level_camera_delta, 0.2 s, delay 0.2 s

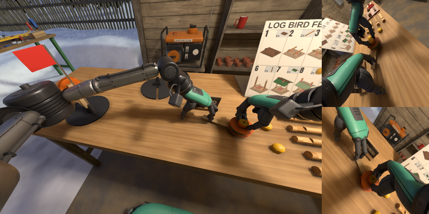R 265 307 209, 0 100 -1, -11 1 99, 19, tips 11 30 123, 24 66 125, 6 61 123, -10 42 57, -22 42 51. L 116 329 256, 2 100 0, -100 2 5, 87, tips 15 4 125, 24 -97 125, 7 -98 125, -10 -40 66, -21 -40 59. Base. Head 11 30. Camera 357, -4 72 69, 100 6 0

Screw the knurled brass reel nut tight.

R500503501499448501521t503489501i500511501m500511502r500499506l500499503 L488484500499500502499t500500499i500499499m500500501r500500500l500500499 E499500
